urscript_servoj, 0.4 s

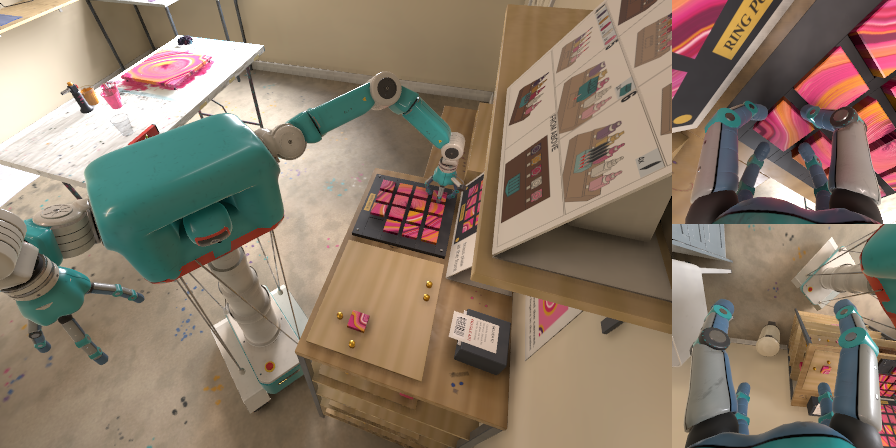R joints 99 69 -49 110 123 -115 -16, 342 -242 1268, 0 1 -100, 0 100 1, 126, tips 0 -73 123, 72 0 123, 0 72 123, -72 0 123. L joints 36 104 -85 71 -53 52 -91, 239 751 887, -1 0 -100, 58 -81 -1, 52, tips 0 33 123, 32 0 123, 0 -33 123, -34 0 123. Torso joints 488. Base. Camera 775 -26 1781, -55 33 -76, 56 83 -4
servoj([1.7315, 1.2006, -0.8479, 1.9122, 2.1528, -2.0078, -0.2738]) # right
rq_move(0) # right
set_thumb([0.000, -0.073, 0.123]) # right
set_index([0.072, 0.000, 0.123]) # right
set_middle([0.000, 0.072, 0.123]) # right
set_ring([-0.072, 0.000, 0.123]) # right
servoj([0.6304, 1.8149, -1.4827, 1.2388, -0.9220, 0.9035, -1.5965]) # left
rq_move(150) # left
set_thumb([0.000, 0.033, 0.123]) # left
set_index([0.032, 0.000, 0.123]) # left
set_middle([0.000, -0.033, 0.123]) # left
set_ring([-0.034, 0.000, 0.123]) # left
set_torso([0.488])
set_base([0.000, 0.000, 0.0000])

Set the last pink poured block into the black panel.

servoj([1.7312, 1.2004, -0.8481, 1.9114, 2.1522, -2.0079, -0.2746]) # right
servoj([0.6666, 1.8822, -1.4463, 1.3748, -1.0105, 0.9238, -1.5399]) # left
rq_move(146) # left
set_thumb([0.000, 0.034, 0.123]) # left
set_index([0.033, 0.000, 0.123]) # left
